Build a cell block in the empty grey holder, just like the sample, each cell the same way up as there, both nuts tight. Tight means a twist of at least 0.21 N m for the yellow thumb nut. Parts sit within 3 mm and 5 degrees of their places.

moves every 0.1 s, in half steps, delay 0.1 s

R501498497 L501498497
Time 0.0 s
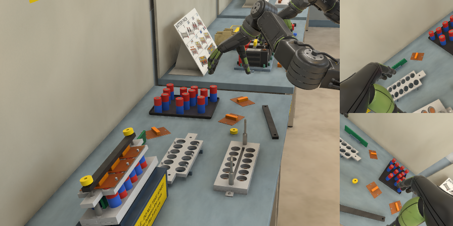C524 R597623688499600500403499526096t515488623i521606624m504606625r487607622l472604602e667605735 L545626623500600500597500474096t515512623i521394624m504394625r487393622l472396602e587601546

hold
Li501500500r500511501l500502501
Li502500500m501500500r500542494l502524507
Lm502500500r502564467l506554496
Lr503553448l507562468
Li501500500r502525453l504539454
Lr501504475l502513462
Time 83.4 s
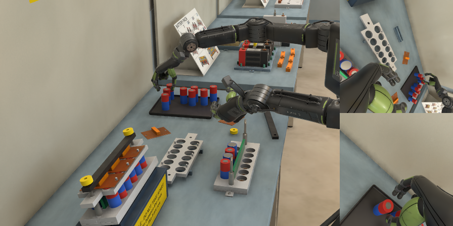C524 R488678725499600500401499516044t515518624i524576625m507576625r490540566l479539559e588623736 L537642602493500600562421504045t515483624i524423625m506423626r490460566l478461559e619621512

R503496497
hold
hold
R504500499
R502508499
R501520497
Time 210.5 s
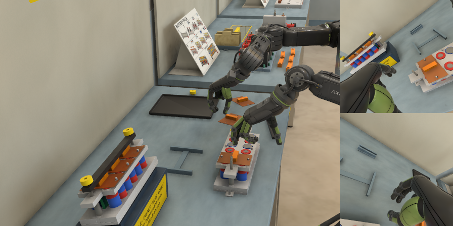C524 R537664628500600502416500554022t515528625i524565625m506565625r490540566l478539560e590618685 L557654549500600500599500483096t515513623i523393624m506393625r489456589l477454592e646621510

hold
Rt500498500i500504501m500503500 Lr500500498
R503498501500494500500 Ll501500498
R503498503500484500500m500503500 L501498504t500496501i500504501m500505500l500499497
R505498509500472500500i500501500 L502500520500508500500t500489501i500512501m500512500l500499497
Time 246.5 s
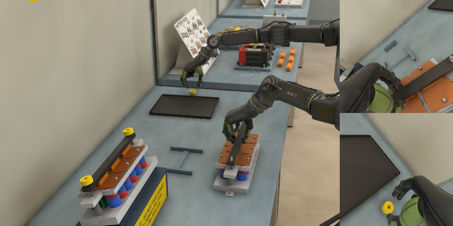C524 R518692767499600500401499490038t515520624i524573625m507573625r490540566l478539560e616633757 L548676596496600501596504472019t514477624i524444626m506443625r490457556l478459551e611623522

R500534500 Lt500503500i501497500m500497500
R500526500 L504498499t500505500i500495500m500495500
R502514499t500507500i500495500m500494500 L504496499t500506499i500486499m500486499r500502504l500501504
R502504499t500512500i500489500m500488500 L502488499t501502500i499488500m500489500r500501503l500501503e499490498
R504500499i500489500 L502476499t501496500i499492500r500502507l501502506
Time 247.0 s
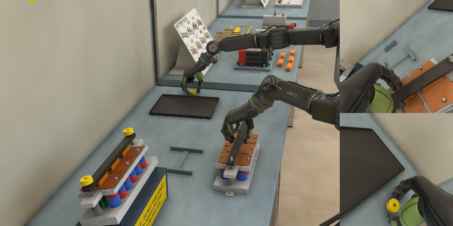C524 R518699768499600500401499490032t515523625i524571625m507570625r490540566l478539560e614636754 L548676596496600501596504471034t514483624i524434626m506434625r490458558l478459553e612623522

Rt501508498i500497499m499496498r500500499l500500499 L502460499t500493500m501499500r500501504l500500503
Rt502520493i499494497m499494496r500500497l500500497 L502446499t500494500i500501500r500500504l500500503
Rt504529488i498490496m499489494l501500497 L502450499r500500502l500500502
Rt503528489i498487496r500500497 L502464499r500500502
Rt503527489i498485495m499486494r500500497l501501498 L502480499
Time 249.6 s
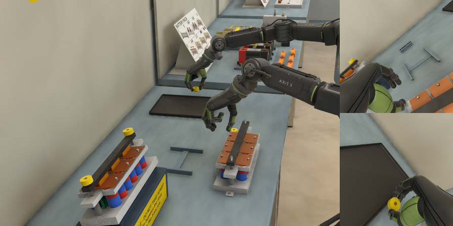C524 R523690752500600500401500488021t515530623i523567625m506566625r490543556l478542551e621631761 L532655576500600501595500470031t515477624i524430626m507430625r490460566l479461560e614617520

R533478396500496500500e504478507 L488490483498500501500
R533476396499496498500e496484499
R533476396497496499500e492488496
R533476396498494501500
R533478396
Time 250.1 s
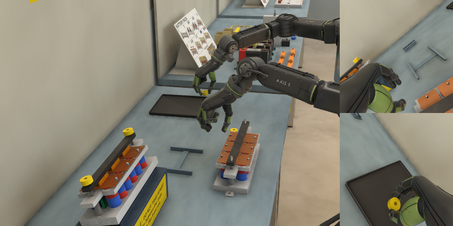C524 R531684724499600500401499484021t515530623i523567625m506566625r490543556l478542551e623626763 L530654573500600500595500470031t515477624i524430626m507430625r490460566l479461560e613616521

R531476397499496498500
R531476395499494498500
R531476395500494500500
R533476396500496500500e462488468
R534476398500496500500
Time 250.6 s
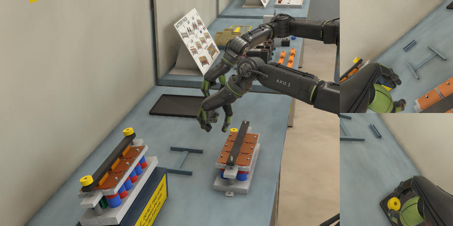C524 R539678696499600501402500480021t515530623i523567625m506566625r490543556l478542551e617625758 L530654573500600500595500470031t515477624i524430626m507430625r490460566l479461560e613616521

R534478398499496498500
R531476397497496499500
R531476397500494500500
R532476399500494500500e452484438
R534476398500496500500
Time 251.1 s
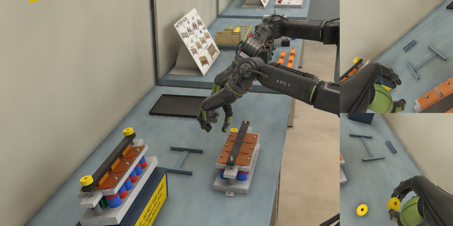C524 R548673668500600501403500475021t515530623i523567625m506566625r490543556l478542551e605622746 L530654573500600500595500470031t515477624i524430626m507430625r490460566l479461560e613616521

R534476398500496500500
R534476398500496500500t502527489i498485495
R533476401498496501500
R530480406498496501500e471488417
R526486413501496502500e476488422
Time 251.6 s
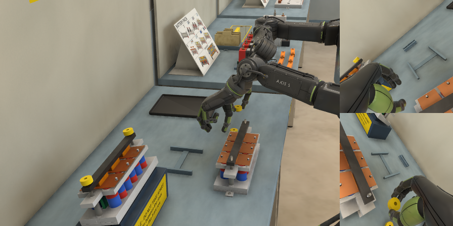C524 R556667640500600500404500472021t514531623i523567625m506566625r490543556l478542551e594619726 L530654572500600500595500470031t515477624i524430626m507430625r490460566l479461560e613617521

R522496438501496502500e485496442
R514506466e493504465
R506506487e497504484
R504502499
hold
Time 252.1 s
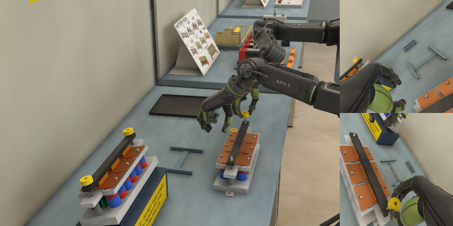C524 R559667627499600501405500470021t514531623i523567625m506566625r490543556l478542551e590618713 L530654572500600500595500470031t515477624i524430626m507430625r490460566l479461560e613616521

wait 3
R503498501
hold
R503498503 L503496503
hold
R501498504
hold
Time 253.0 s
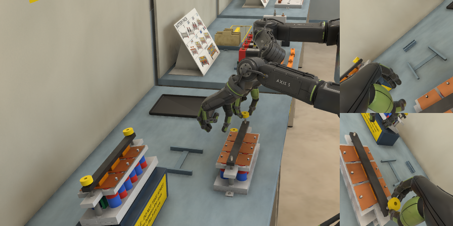C524 R559667628499600500405499470021t514531623i523567625m506566625r490543556l478542551e590618713 L530654573500600500595500470031t515477624i524430626m507430625r490460566l479461560e613616521

L501498504
R503500501
R505500503
R505502503498500501500
R506504504497500503500
R505506503
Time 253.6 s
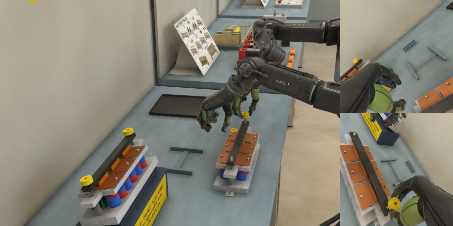C524 R560668628499600500405499470021t514531623i523567625m506566625r490543556l478542551e590619713 L529654573500600500595500470031t515477624i524430626m507430625r490460566l479461560e613616521

R505506503
R503508501
R503510501
R503510501
R503508501
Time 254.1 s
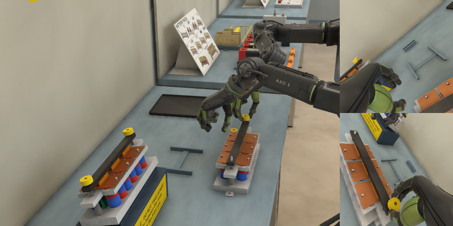C524 R560671628498600499405498470021t514530623i523567625m506566625r490543556l478542551e590620714 L529654573500600500595500470031t515477624i524430626m507430625r490460566l479461560e613616521

hold
R501502502
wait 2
Rt503521493i498489497m500489496
Rt501507498i499496499m500496499
Rt500499500i500501500m500501500
R503500503t500497500i500503500m500503500
R503500503t500496500i500505500m500505500
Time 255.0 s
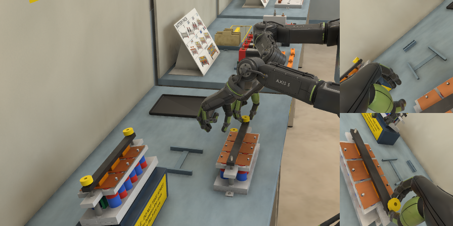C524 R560672628498600499405498470024t514528624i523567624m506566625r490543556l478542551e590621714 L529654573500600500595500470031t515477624i524430626m507430625r490460566l479461560e613616521

hold
Rt500496500
Rt501496500i500500501m500501500r500499502l500499501
Rt501497501m500501501r500498506l501498505
Ri501500501r500498504l501498504
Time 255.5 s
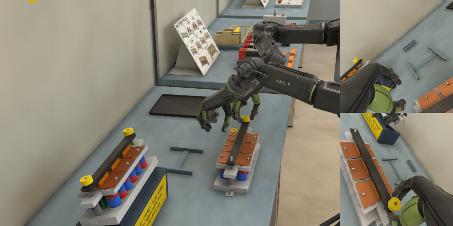C524 R560672628498600499405498470034t514523624i523571625m506571625r490542557l478541551e590621714 L529654573500600500595500470031t515477624i524430626m507430625r490460566l479461560e613616521

Rr500499507l501499506
Rm500501500
R503496501i500501500r500499505l500500504 L504498505t500503500i500496500m500497500
R503488501r500500502 L508498518500502500500
R503478503 L513502538500504500500m500497500
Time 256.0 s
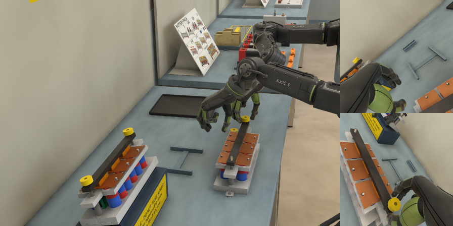C524 R560672628498600499405498470036t514521624i524572626m506572625r490540565l478539559e590621714 L530654573500600500595500470034t515478624i524429626m507429625r490460566l479461560e613616521

R505464515t501500500 L521506569500508500500
R506456536 L530508597500512500500
R509460566500498500500e518474560 L533510613500514500500
R514468594 L533512620500514500500e451494537
R518476612499498498500 L536512621500514500500
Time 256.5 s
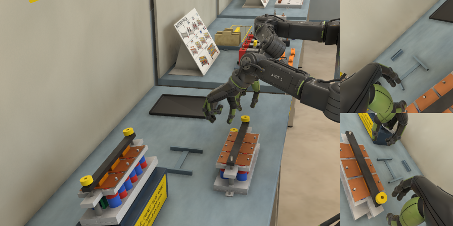C524 R561663638498600499405498469036t515521624i524572626m506573625r490541566l478540559e592616721 L536657596500600500592500460038t515479624i524426626m507427625r490460566l479461560e606616526

R518478618501498497500 L536508621501514502500
R519484620501496497500 L535514619500514500500
R516482619 L534516615500514500500e442496567
R519482620501498497500 L535526613500514500500
R518480618501498497500e595494589 L533536607501514502500
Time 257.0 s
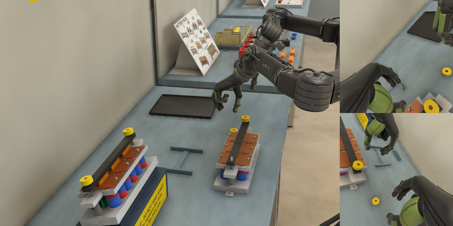C524 R565658667499600499406498467036t515521624i524572626m506573625r490541566l478540559e608615750 L544660625500600500587500450038t515479624i524426626m507427625r490460566l479461560e591615541

R517480615501498497500 L531554601503514501500
R516484606501498497500 L528566596502512499500
R513488578 L526572586500510500500
R507492548 L523574577501510502500
R503494522 L518570555e485540551
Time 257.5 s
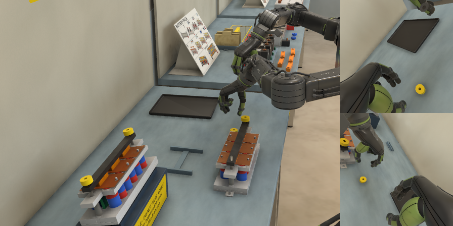C524 R569654697500600500406500466036t515521624i524572626m506573625r490541566l478540559e632616769 L552678654500600500579500439038t515479624i524426626m507427625r490460566l479461560e579623561

L511562532503504501500e494532532
L504544511e499528517
R503498495500498500500 L504530501
R503498497 L503512497500500500500
hold
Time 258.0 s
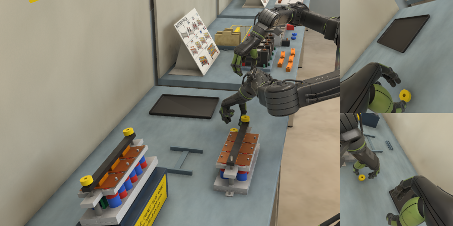C524 R569654699500600500406500465036t515521624i524572626m506573625r490541566l478540559e635615770 L553691661500600500578501437038t515479624i524426626m507427625r490460566l479461560e578631569

hold
hold
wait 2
R501498496 L501498496
R500496494
L501498496
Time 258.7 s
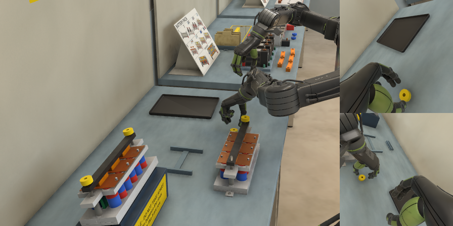C524 R569654699500600500406500465036t515521624i524572626m506573625r490541566l478540559e635616770 L553691661500600500578500437038t515479624i524426626m507427625r490460566l479461560e578631569

hold
hold
hold
L501508497
L501518497
L502530499
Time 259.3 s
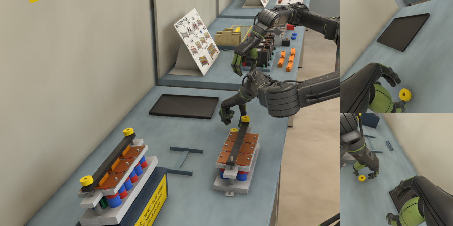C524 R569654698500600500406500465036t515521624i524572626m506573625r490541566l478540559e635615770 L553692660500600500578500437038t515479624i524426626m507427625r490460566l479461560e578632569

L502534499
L501528497
L501516497
R503498497
hold
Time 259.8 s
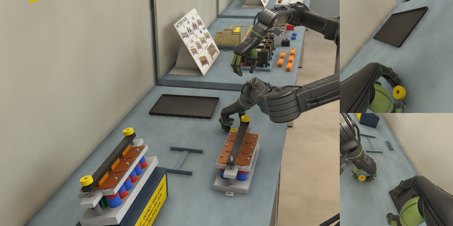C524 R569654698500600500406500465036t515521624i524572626m506573625r490541566l478540559e635615770 L553699660500600500578500437038t515479624i524426626m507427625r490460566l479461560e578636569

hold
Lt500488500i500512500m500512500
Lt501491499i500505499m500503499l500499499
Lt500496500i500505500m500503500l500499500
Lt500496499i499504499m500503499
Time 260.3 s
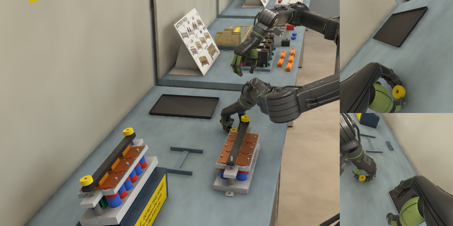C524 R569654698500600500406500465036t515521624i524572626m506573625r490541566l478540559e635615770 L553699660500600500578500437025t515473625i524433626m507433625r490460566l478461560e578637569

Lt501484496i499512498m499510498r500499498l501500499
Lt502477493i498514496m499513496r500500497l501500497
L502494499t502477492m499510496
L502486499t502477492i498512496m500510496r500500497l501500497
L503470495t502478493r500500497
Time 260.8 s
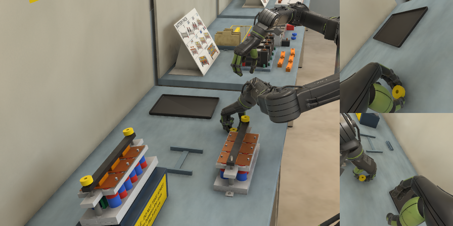C524 R569654698500600500406500465036t515521624i524572626m506573625r490541566l478540559e635615770 L553699660500600500578500437021t515471624i524435625m506435625r490460563l479460557e578637569

L499452485l500500498e498468486
L498434473r500500497l500500498e500454475
L497422459e506452462
L494414449t502479494i498511497m500509497r500499497l500499498e512452454
L494412445t502478493l500499498e517448448
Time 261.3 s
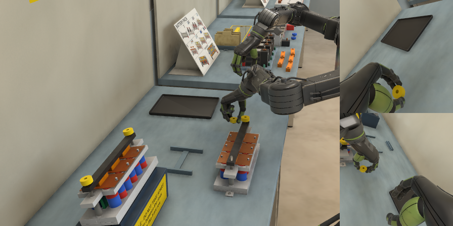C524 R569654698500600500406500465036t515521624i524572626m506573625r490541566l478540559e635615770 L552683654499600500578501437021t515472624i524435625m506435625r491460559l479460554e579628564

Re497504499 L494414443t502476492i498513496m500511496r499499498e521450449
L493416441t502474491i498514496m499512495l500499498e525454449
L493432433t502475491r499499499
L490456419t502476492i498513496
L488478407t502477492m500511496r500498499
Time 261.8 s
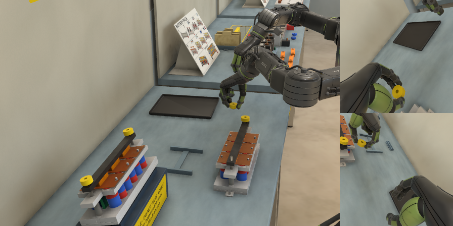C524 R569654698500600500406500465036t515521624i524572626m506573625r490541566l478540559e635616770 L550663638499600500578501437021t515471624i524435626m506435625r490459557l478459551e585616549

L488490399
L488498394
L488500394t502478493i498512496
L487500397e565502443
L487500397m500510496e562500452
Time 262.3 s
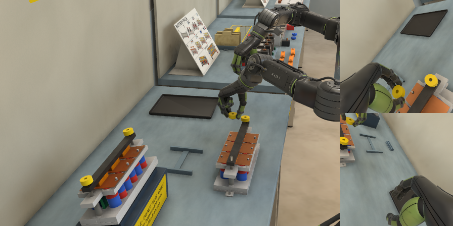C524 R569654698500600500406500465036t515521624i524572626m506573625r490541566l478540559e635616770 L547661610499600501578501437021t515471624i524435626m506435625r490457556l478459551e601617530

L487500397
L489504396
L489506396
L487506397
L486506401
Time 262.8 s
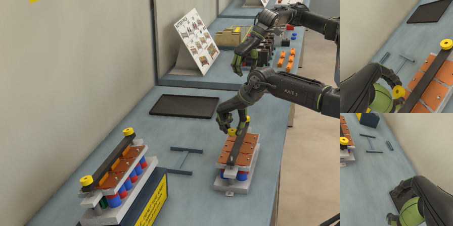C524 R569654698500600500406500465036t515521624i524572626m506573625r490541566l478540559e635616770 L543663582499600501578501437021t515472624i524435626m506435625r490457556l478459551e618619518

L489510409
L493512429
L496514457
L498512482
L501506496
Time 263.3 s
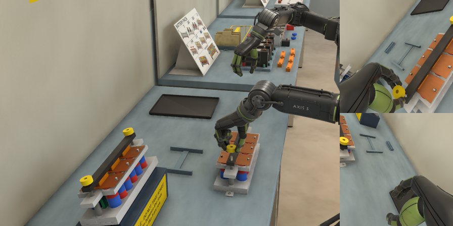C524 R569654698500600500406500465036t515521624i524572626m506573625r490541566l478540559e635616770 L540666563500600501578501437021t515472624i524435626m506435625r490457556l478459551e626620515

L502502499
hold
hold
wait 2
L503496503
L504496505
